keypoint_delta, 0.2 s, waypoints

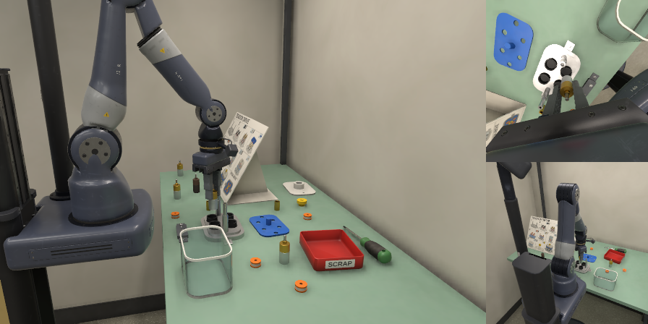R -84 335 889, 0 100 0, -52 0 -86, 24. Base. Camera 1276, 0 27 96, 100 0 0

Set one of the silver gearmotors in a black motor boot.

R500508500488501480513501521 B500500500
